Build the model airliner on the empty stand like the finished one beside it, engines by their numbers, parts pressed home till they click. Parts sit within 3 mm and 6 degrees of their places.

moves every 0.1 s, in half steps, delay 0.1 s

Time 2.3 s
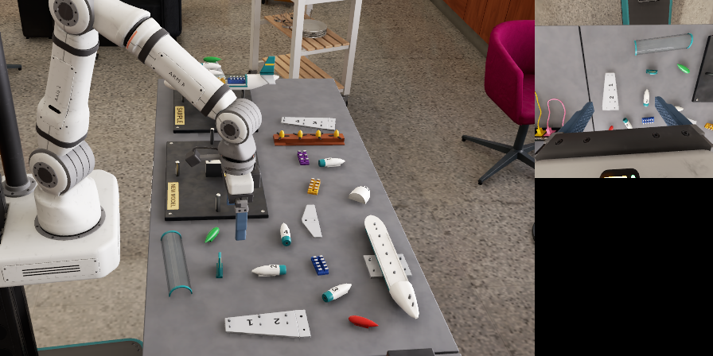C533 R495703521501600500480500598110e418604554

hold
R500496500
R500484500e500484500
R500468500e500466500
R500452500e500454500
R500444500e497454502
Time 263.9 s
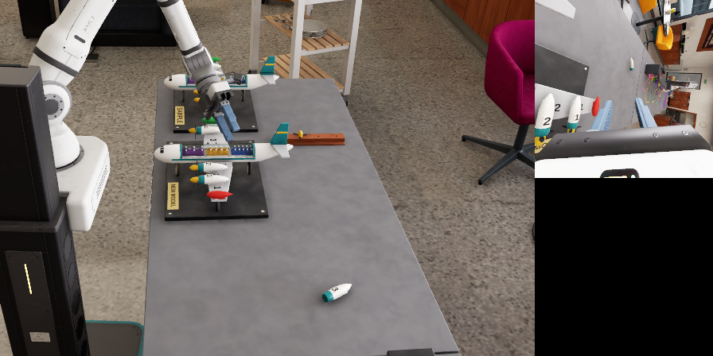C533 R489709618543556429527417450041e426596631

R511500492535566473500
R514500500535566473500
R521502509535566473500
R524502517536568472500
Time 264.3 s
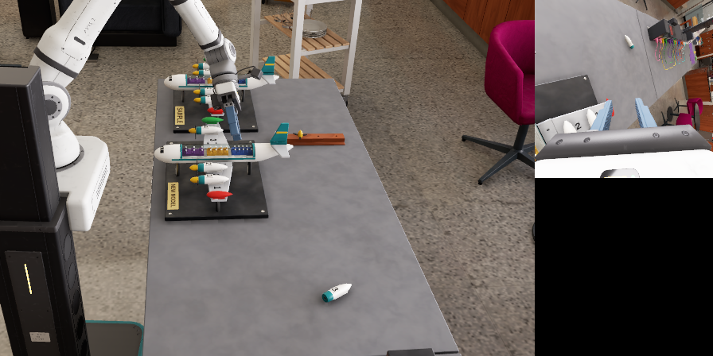C533 R491708616521568430482432428041e429596626

R531504527536568474500
R538504532536568474500
R547504538534566476500
R554504545535566477500
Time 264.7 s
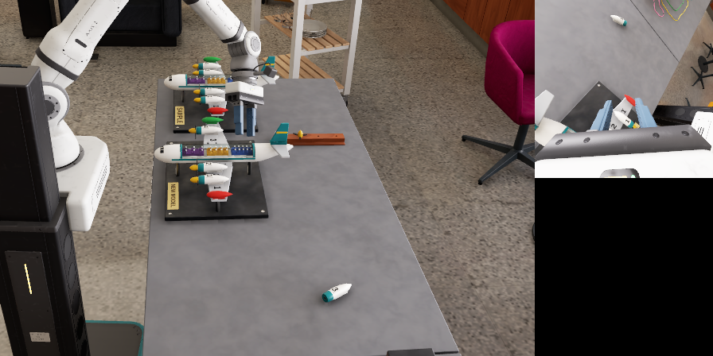C533 R497709621504582444437458434041e434598623

R562504552536566479500
R571504555536568479500
R584504558538566480500
R593504561539564482500
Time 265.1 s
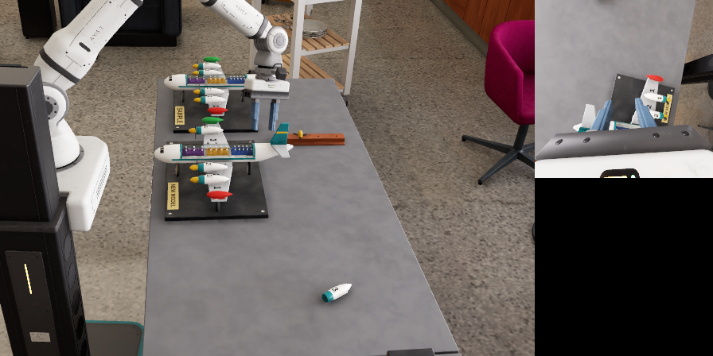C533 R510710631496594466408484465041e441603621

R596504559536558484500
R593504551532552487500
R575504540525538490500
R553504526517526493500
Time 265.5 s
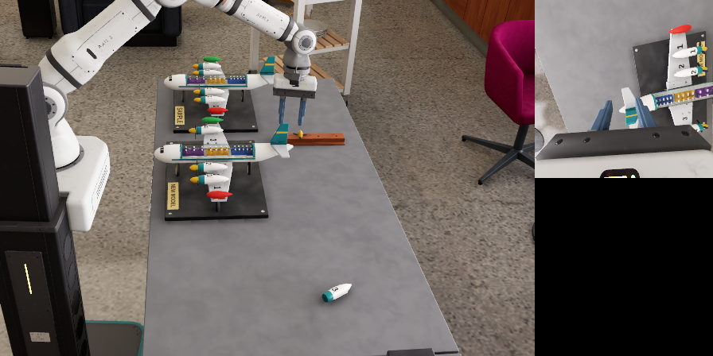C533 R529710642498600492400498504041e451612619

R528504515509512496500
hold
hold
hold
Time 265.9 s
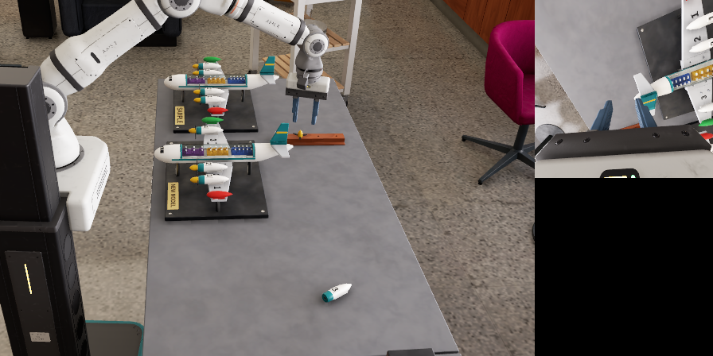C533 R536711646500600500401500516041e454617619

hold
hold
B501500494
B504500484
B507500468
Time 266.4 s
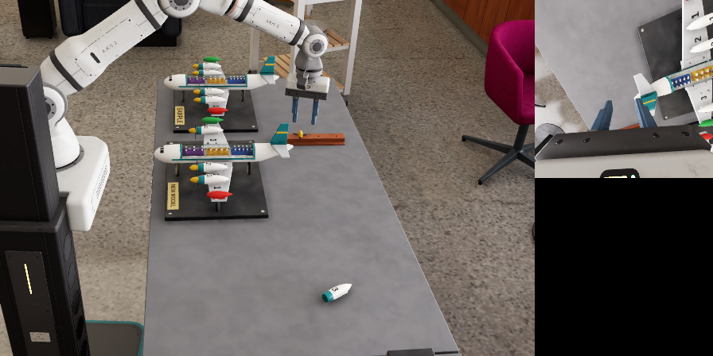C533 R536711646501600501401500516041e454617619

R502500499 B510500452
R502500496 B512499437
B515499423
R500500497 B517498411
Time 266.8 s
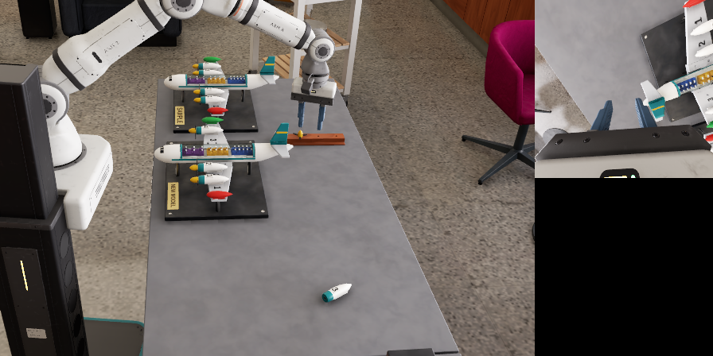C533 R541711637501600500403501523041e457617616

R500500497500502500500 B519498401
B519497393
B520496387
B521495385
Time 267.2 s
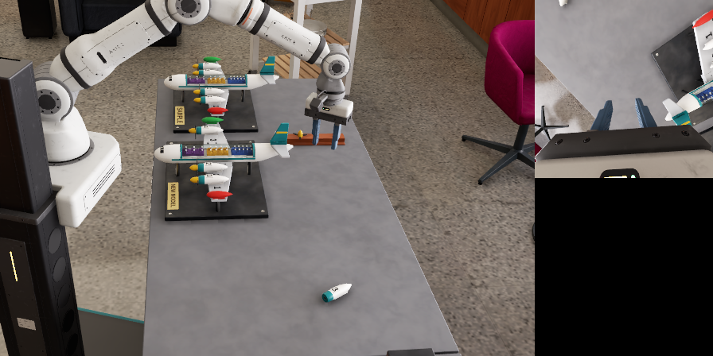C533 R549711611501600500409501542041e463617607

B521494388
B519495393
B516495399
B516491413
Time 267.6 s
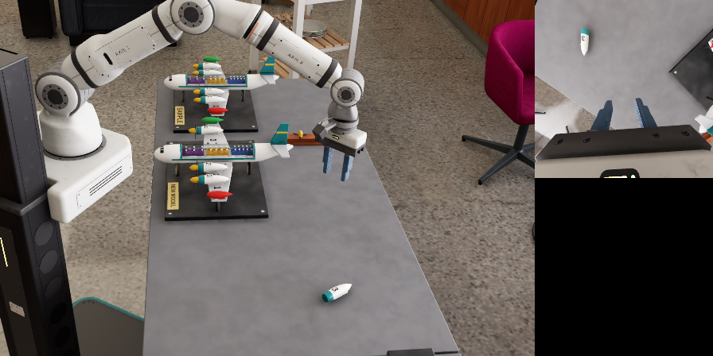C533 R552712576500600500422500563041e467617593

B515490431
R506506505 B510494447
R491492501 B507493457
B505491471
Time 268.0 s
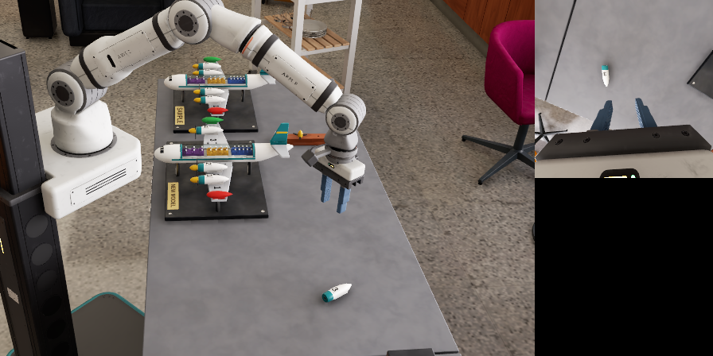C533 R547711547501600500436500577041e468617581

R507506503 B502491481
R498498501500498500500
R498496504
hold
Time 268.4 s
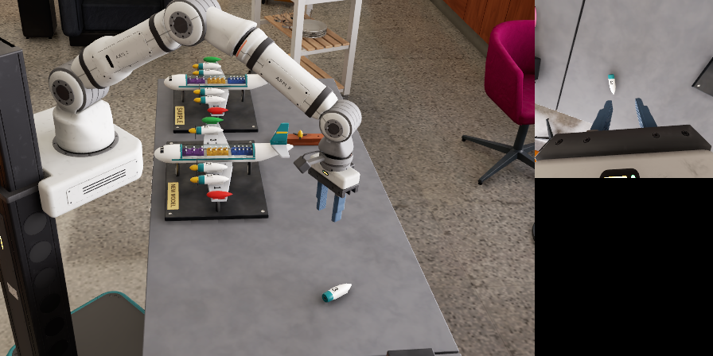C533 R545711541501600500440500580041e468617578

hold
hold
hold
hold
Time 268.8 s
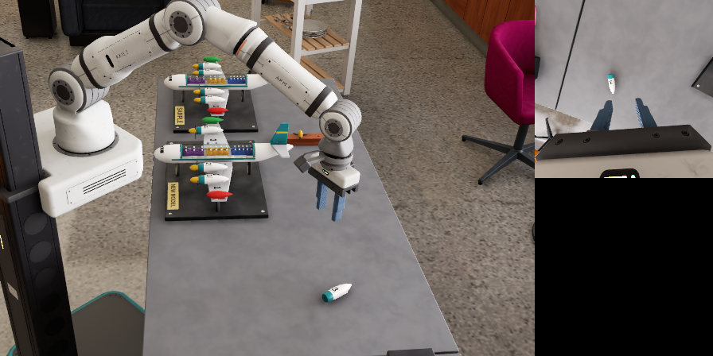C533 R545711541501600500440500580041e468616578

hold
R511490492 B500500500
R526486481
R542510472
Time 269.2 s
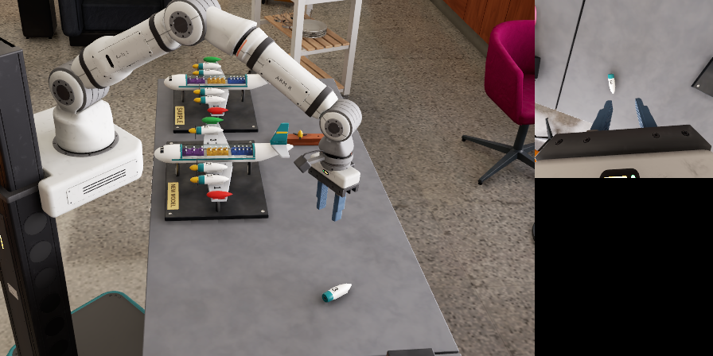C533 R546710541501600500440500580041e468617578

R547544469
R537584473
R524610483
R511626492
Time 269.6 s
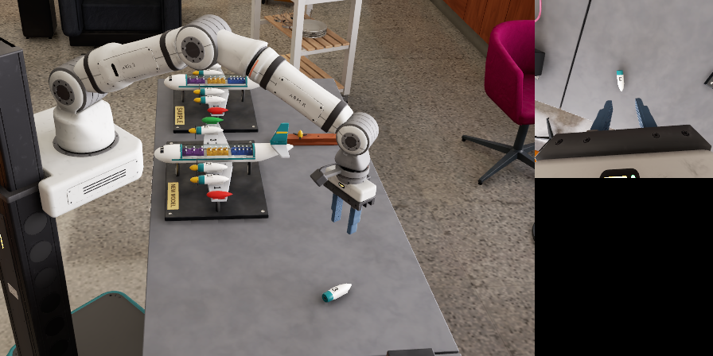C533 R554718535500600500440500580041e475630574

R508626497
R503618498
R503602498
R502580499
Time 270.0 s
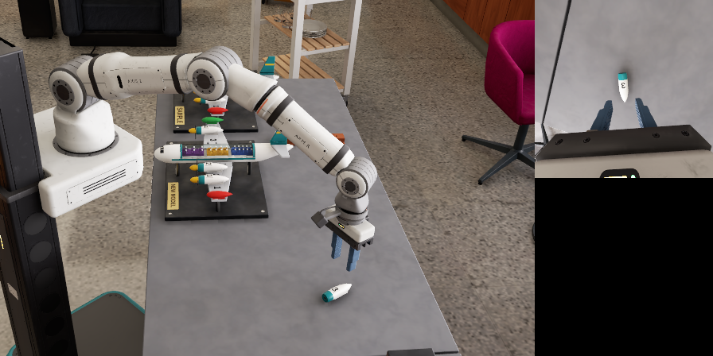C533 R556743534500600500440500580041e480646571

R500560500
R500532500
hold
hold
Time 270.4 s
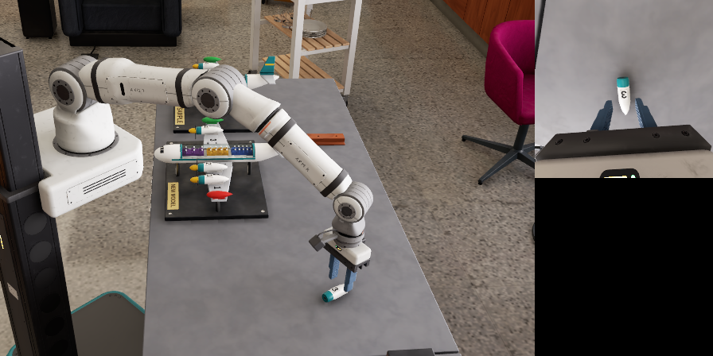C533 R556756534500600500440500580041e482655570

hold
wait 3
R500518503500502500500
R500534503
R500540503
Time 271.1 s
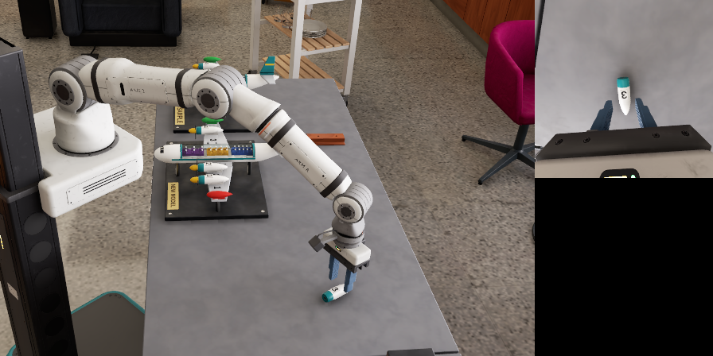C533 R556757534501600500440501580041e482655570

R502530499499500498460
R500518500
R500506500500500500500
R500500500
